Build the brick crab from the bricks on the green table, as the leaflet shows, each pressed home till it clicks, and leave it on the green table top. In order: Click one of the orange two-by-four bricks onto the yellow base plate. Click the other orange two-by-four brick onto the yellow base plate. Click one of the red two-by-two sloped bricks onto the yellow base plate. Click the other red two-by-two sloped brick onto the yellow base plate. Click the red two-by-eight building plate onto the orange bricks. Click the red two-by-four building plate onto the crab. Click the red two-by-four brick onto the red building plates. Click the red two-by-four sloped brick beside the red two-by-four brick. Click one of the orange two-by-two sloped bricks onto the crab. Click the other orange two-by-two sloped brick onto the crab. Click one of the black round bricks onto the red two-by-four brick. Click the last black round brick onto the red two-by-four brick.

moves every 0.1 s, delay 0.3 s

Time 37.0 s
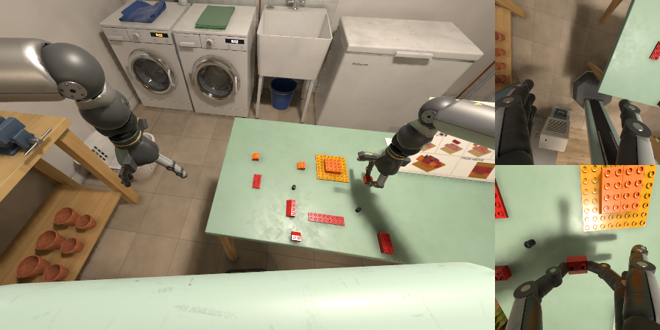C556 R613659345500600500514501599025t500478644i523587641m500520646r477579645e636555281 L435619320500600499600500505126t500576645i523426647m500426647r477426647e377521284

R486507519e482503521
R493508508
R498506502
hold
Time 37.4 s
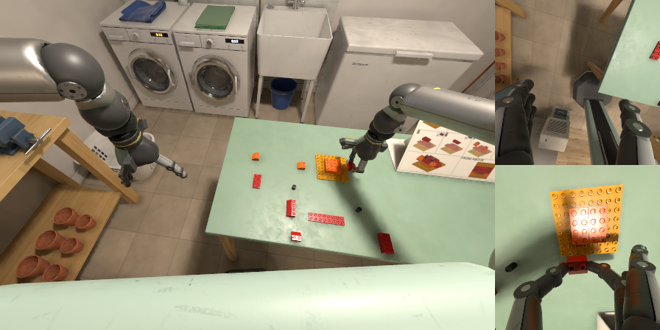C556 R603661359500600499514501599025t500478644i523587641m500520646r477579645e625557296 L435619320500600499600500505126t500576645i523426647m500426647r477426647e377521284

R501500499501499500500
R500499499
hold
hold
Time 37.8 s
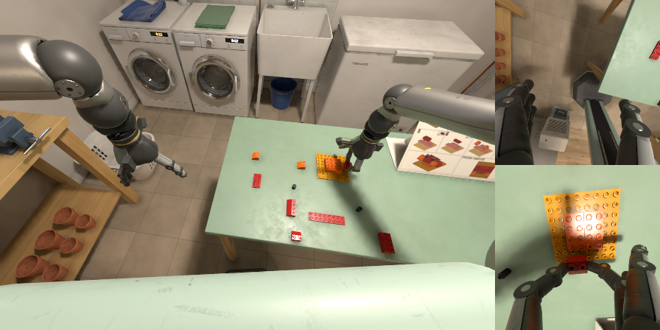C556 R602663361500600500514500599025t500478644i523587641m500520646r477579645e623557299 L435618320500600499600500505126t500576645i523426647m500426647r477426647e376521283

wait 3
R500499498
hold
hold
R500499499
hold
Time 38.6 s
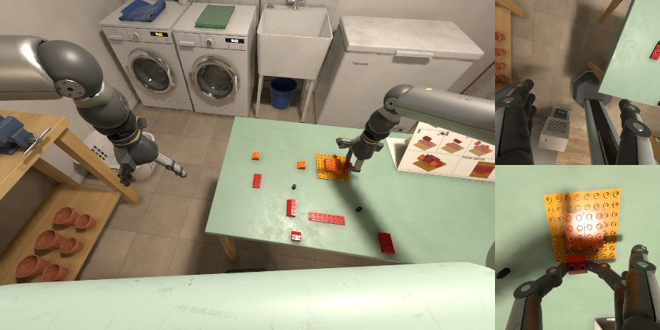C556 R602663361500600500513500599025t500478644i523587641m500520646r477579645e623557298 L435618320500600499600500505126t500576645i523426647m500426647r477426647e377521283

hold
R499501499500501500500
R499503499
R499507499
R499510499
R499510499
R499508499
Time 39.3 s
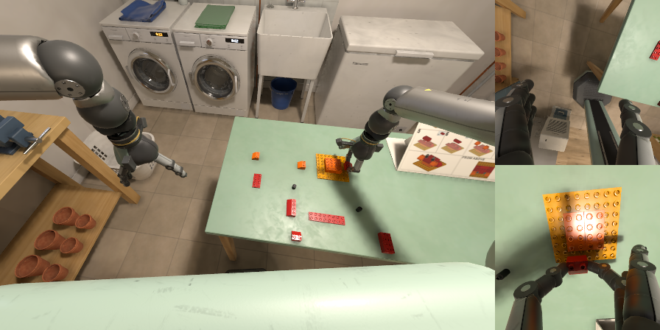C556 R602664361500600500514500599025t500478644i523587641m500520646r477579645e623557299 L435618320500600499600500505126t500576645i523426647m500426647r477426647e377521283

R498505499
R498503499
R499502499
hold
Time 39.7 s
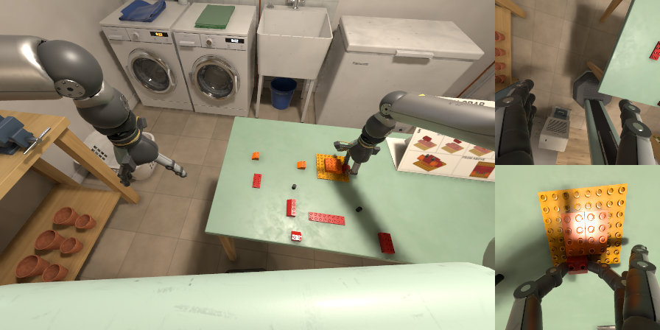C556 R602668361500600500514500599025t500478644i523587641m500520646r477579645e622559299 L435618320500600499600500505126t500576645i523426647m500426647r477426647e377521283

hold
hold
hold
hold
